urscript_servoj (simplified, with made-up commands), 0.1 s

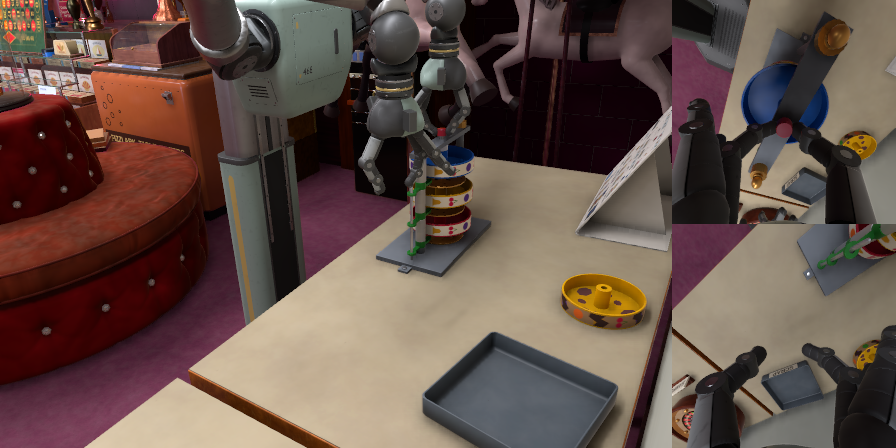R joints 134 46 -134 106 -74 26 83, 513 -318 1047, -1 0 -100, 51 86 -1, 41, tips 0 -30 145, 23 102 129, 0 29 147, -23 98 133. L joints 125 4 -110 99 -66 32 25, 471 -42 1061, 0 -1 -100, 94 34 -1, 12, tips 0 16 144, 23 -87 141, 0 -14 145, -23 -78 145. Torso joints 731. Base. Camera 942 -1075 1385, -54 73 -43, 82 57 -6
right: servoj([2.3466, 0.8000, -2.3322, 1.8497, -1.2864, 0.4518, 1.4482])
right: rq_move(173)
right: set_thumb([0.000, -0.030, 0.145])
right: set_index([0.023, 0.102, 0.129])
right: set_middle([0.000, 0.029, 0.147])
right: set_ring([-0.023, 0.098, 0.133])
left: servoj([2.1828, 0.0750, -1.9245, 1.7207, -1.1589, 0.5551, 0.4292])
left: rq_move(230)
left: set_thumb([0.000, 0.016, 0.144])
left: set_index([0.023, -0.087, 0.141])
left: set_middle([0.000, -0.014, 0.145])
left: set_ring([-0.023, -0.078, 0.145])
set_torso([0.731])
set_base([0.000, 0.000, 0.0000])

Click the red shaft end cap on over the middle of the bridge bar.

right: rq_move(172)
right: set_thumb([0.000, -0.030, 0.144])
right: set_middle([0.000, 0.029, 0.146])
right: set_ring([-0.023, 0.102, 0.129])
left: servoj([2.1760, 0.0754, -1.9273, 1.7230, -1.1557, 0.5473, 0.4311])
left: rq_move(254)
left: set_thumb([0.000, 0.002, 0.138])
left: set_index([0.023, -0.089, 0.140])
left: set_middle([0.000, 0.009, 0.134])
